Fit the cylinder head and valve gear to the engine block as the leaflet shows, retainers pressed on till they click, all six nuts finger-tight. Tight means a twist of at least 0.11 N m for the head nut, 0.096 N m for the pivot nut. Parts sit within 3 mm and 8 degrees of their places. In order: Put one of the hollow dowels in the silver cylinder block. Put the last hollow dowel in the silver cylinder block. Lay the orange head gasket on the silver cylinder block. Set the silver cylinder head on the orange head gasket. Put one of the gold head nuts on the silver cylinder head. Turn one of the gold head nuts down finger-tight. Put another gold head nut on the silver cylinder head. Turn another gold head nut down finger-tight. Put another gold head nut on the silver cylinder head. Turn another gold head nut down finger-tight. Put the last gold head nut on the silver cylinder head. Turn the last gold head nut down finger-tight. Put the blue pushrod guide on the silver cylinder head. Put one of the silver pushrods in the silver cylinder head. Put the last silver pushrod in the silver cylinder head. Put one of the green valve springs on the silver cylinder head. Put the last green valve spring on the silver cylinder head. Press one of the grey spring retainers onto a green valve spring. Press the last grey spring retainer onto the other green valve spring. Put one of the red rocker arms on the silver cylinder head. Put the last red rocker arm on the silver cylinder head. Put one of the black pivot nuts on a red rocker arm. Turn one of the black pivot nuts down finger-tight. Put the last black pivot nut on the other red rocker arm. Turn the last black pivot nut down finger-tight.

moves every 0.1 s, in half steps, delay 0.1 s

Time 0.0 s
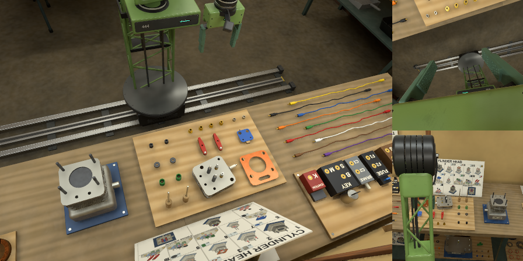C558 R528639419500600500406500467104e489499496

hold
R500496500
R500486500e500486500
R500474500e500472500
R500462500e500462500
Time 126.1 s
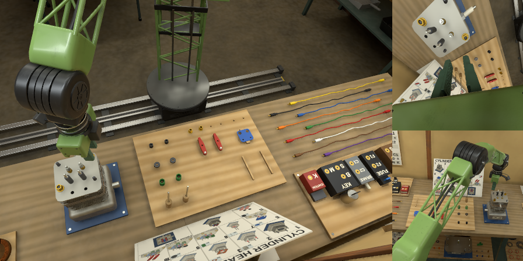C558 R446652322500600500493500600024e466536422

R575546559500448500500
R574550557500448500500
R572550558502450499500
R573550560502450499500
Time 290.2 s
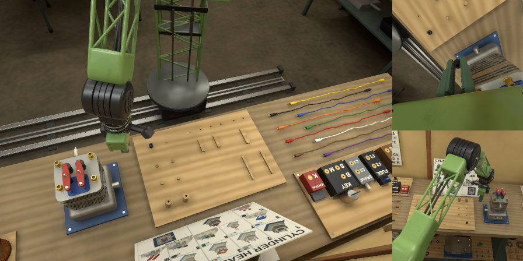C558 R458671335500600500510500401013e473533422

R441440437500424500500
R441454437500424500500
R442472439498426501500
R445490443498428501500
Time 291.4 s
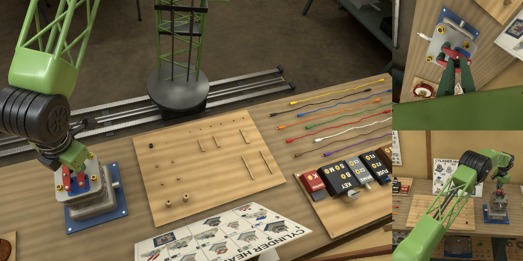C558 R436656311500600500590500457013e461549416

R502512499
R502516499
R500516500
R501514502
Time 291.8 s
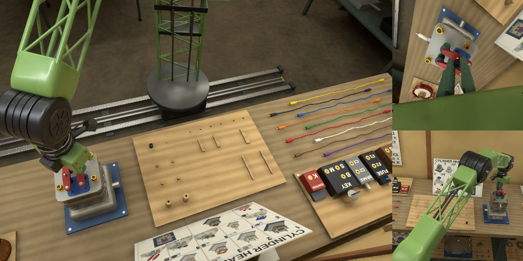C558 R436658311500600500590500457013e461550415

R500514500
R500508500
hold
hold
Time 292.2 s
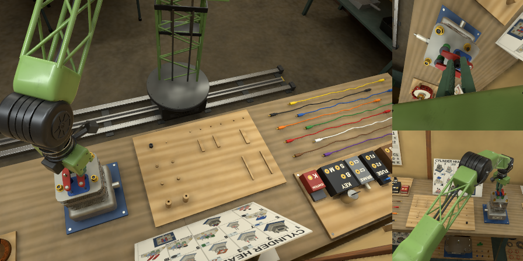C558 R436660311500600500590500457013e461551415

R500504500500534500500
R500504500500568500500
R500504500500582500500
R500504500500584500500
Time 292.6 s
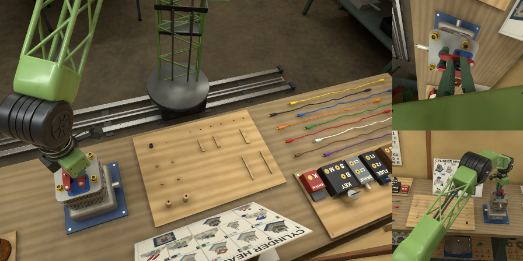C558 R436660311500600500572500430013e461551415

R500504500500582500500
R500504500500582500500
R500504500500584500500
R500504500500584500500
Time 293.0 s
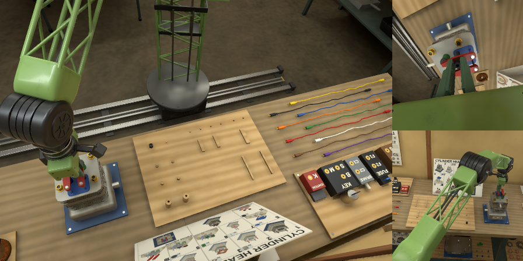C558 R436660311500600500518500402013e461551415

R500504500500582500500
R501504502500582500500
R501504502500584500500
R501504502500584500500
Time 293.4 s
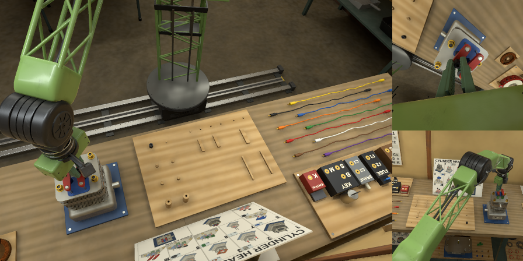C558 R436660311500600500457500410013e461551415

R501502502500582500500
R501502502500582500500
R501502502499584498500
R501502502499584498500
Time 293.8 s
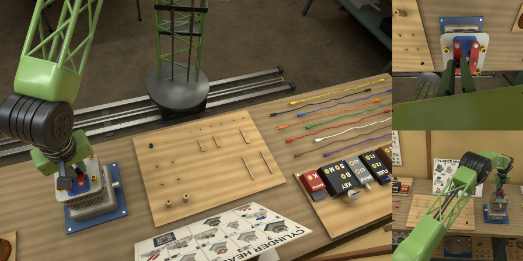C558 R436660311500600500412500452013e461551415

R501502502502582499500
R501502502502582499500
R501502502500584500500
R501502502500584500500
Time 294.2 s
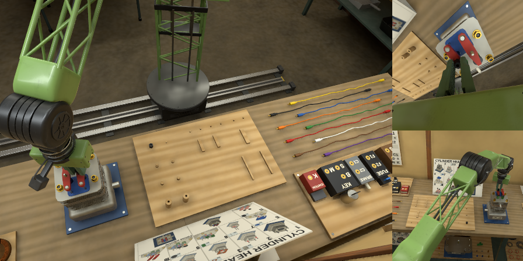C558 R436660311500600500401500512013e460552415

R501502502500582500500
R501502502500582500500
R503502501500582500500
R503502501500582500500
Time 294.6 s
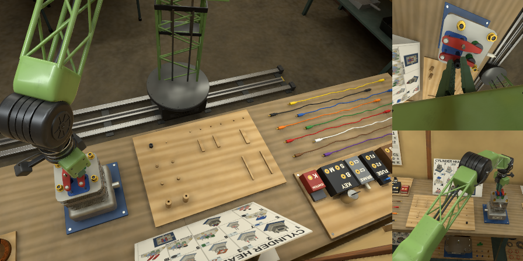C558 R436660311500600500426500568013e460551415

R503502501500584500500
R501502502500584500500
R503502501500582500500
R503502501500582500500
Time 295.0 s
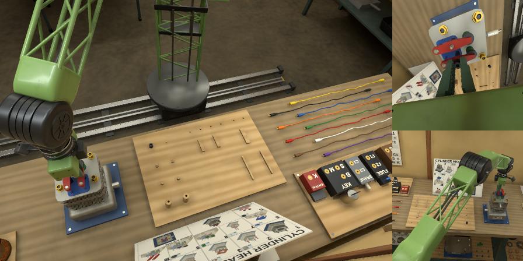C558 R436660311500600500487500599013e461551415

R503502501500582500500
R503502501500582500500
R503502501500584500500
R503502501499584498500
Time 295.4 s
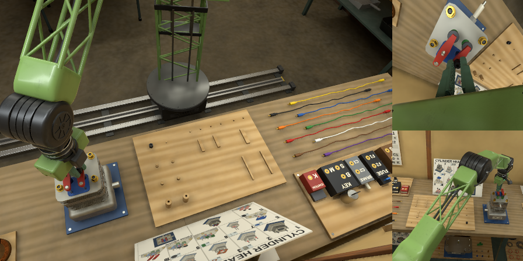C558 R436660311499600500540500592013e461551415

R503502501499582498500
R502502499500582500500
R502502499500584500500
R502502499500584500500
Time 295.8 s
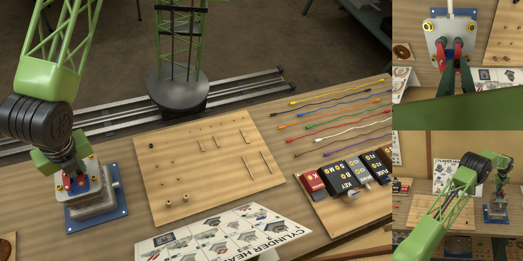C558 R436660311500600500586500551013e460551415

R502502499500582500500
R502502499500572500500
R502502499500540500500
R502500499500512500500
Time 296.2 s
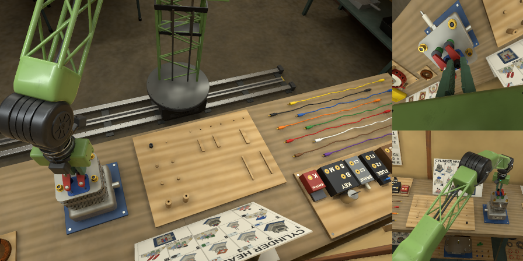C558 R436660311500600500600500498013e461552415

hold
hold
R502502499500500500515
R502502499500500500506
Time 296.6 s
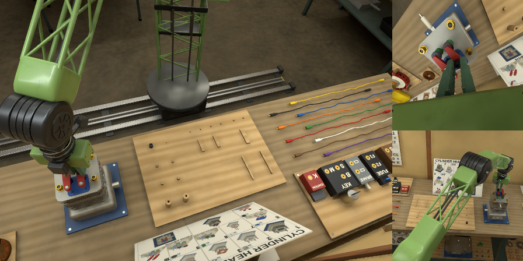C558 R436660311500600500600500495013e461551415

R500500500
hold
R500500500500488500500
R500500500500458500500
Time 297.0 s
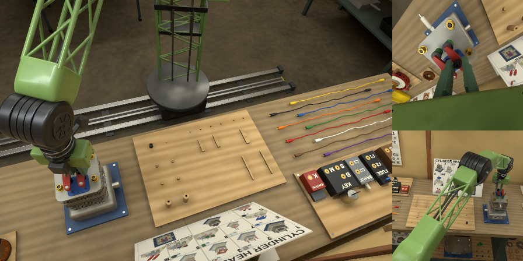C558 R436660311500600500600500497019e461551415

R500500500500430500500
R500500500500420500500
R500500500500418500500
R500500500500418500500
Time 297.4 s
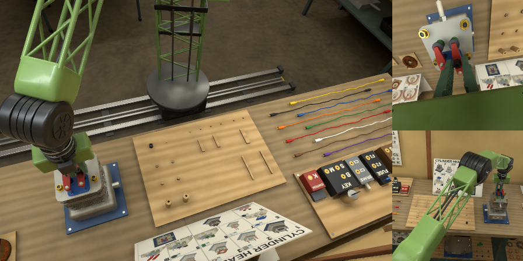C558 R436661311500600500585500553019e461551415

R500500500500418500500
R500500500502418499500
R500500500502418499500
R500500500500418500500
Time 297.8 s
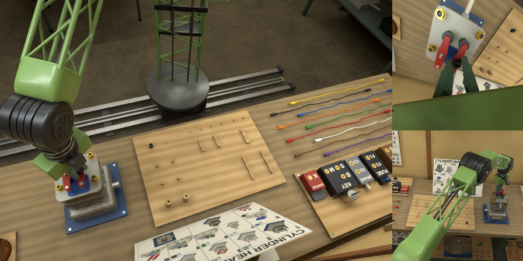C558 R436660311500600501545500589019e461552414

R500500500500420500500
R500500500500420500500
R500500500499418498500
R500500500500418500500
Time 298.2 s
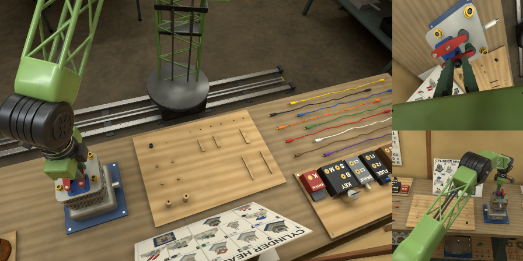C558 R436660311500600500485500599019e461552414

R500500500500418500500
R500500500500418500500
R498500501500418500500
R500500500500418500500
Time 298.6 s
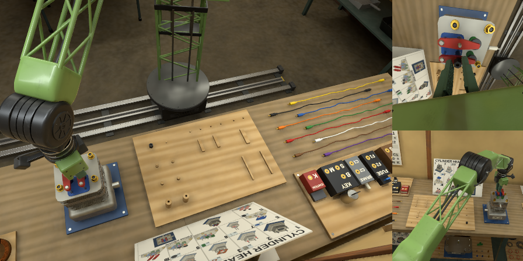C558 R436660311500600500430500571019e461551415

R502500499500418500500
R500500500500418500500
R500500500500418500500
R500500500500418500500
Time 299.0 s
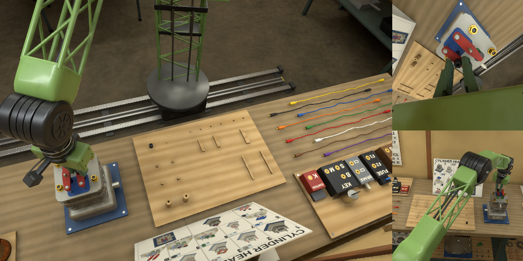C558 R436660311500600500401500517019e461551415

R500500500500420500500
R500500500500420500500
R500502500500418500500
R500500500500418500500
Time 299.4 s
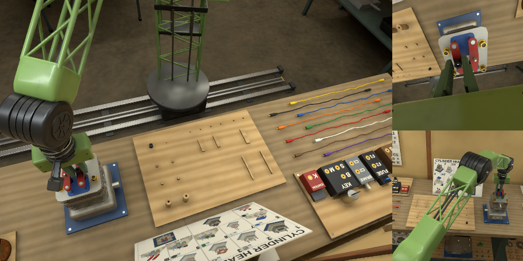C558 R436660311500600500410500456019e460551415

R500498500500418500500
R500500500500418500500
R500500500500418500500
R500500500500418500500
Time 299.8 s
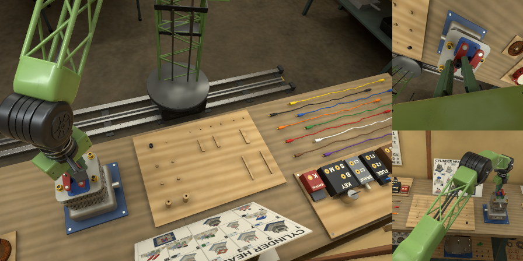C558 R436660311500600500453500412019e460551415

R500500500500418500500
R500500500500418500500
R500500500500418500500
R500500500500420500500
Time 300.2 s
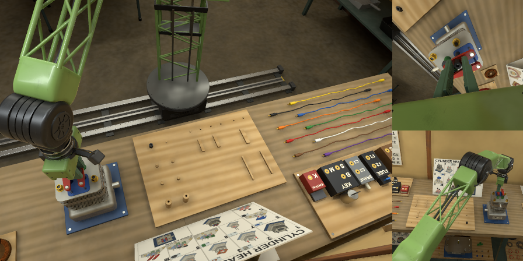C558 R436660311500600500521500402019e460552414

R500500500500440500500
R500500500500472500500
hold
hold
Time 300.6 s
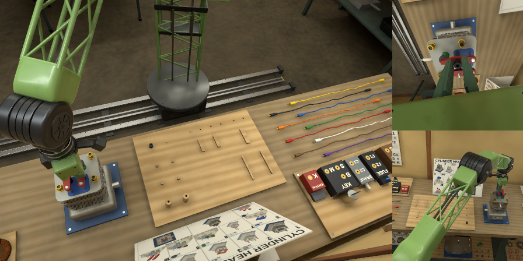C558 R436660311500600500547500412019e460552414

R500500500500502500481
hold
hold
hold
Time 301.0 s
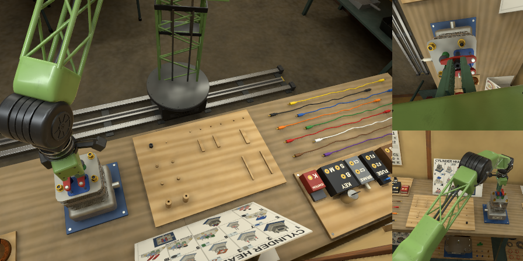C558 R436660311500600500546500411013e460552414

R500500500500508500500
R500500500500538500500
R500500500500568500500
R500500500500580500500
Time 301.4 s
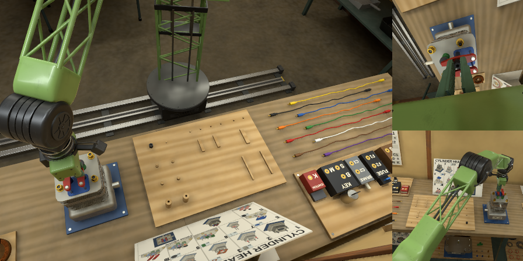C558 R436660311500600500528500404013e460552414

R500500500500582500500
R500500500501582502500
R500500500501582502500
R501500502500580500500
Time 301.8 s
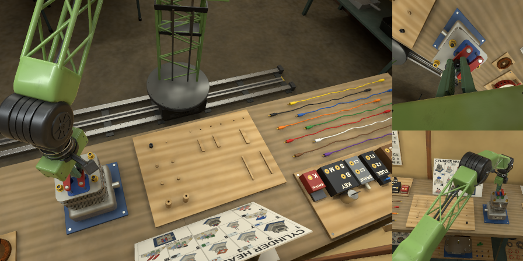C558 R436660311500600500467500406013e461552414

R501500502500580500500
R501500502500582500500
R501500502500582500500
R501500502500582500500
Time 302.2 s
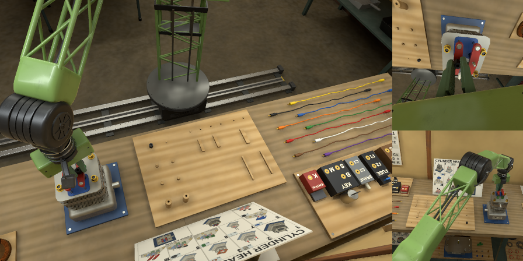C558 R436660311500600500418500442013e461552414

R501500502500582500500
R501500502500582500500
R501500502500582500500
R501500502500582500500
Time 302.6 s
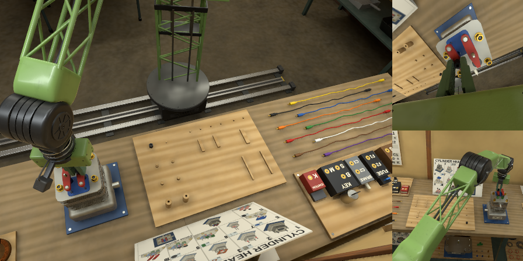C558 R436660311500600500400500501013e460552414

R501500504500582500500
R501500504500582500500
R501500504500582500500
R503500503500582500500
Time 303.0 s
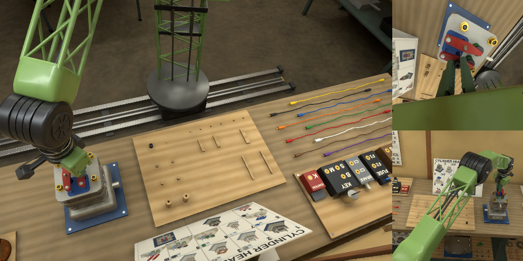C558 R435660311500600500420500559013e460551415

R503500503500582500500
R503500501500582500500
R503500501500582500500
R503500501499582498500
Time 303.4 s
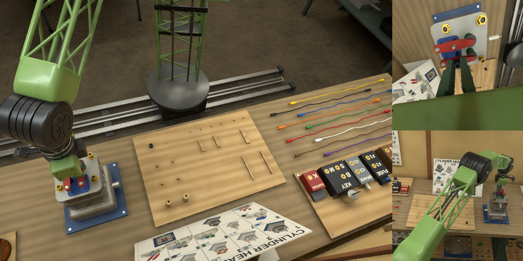C558 R435660311499600500477500597013e461552414

R503502501499580498500
R503502501500580500500
R503500501500582500500
R503500501500582500500
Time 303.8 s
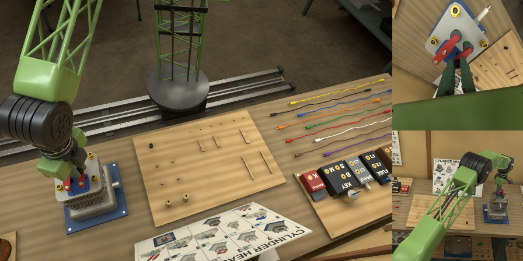C558 R435660311500600500538500593013e460552415

R503500501500582500500
R502500499500582500500
R502500499500582500500
R502500499500582500500
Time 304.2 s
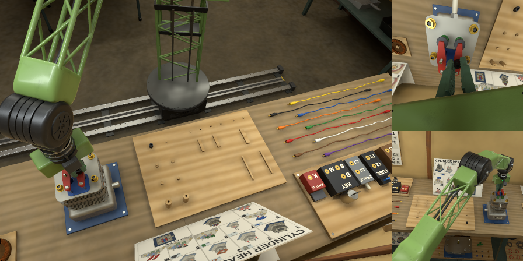C558 R436661311500600500585500553013e460552414

R502500499500582500500
R502502499500582500500
R502500499500562500500
R502500499500530500500
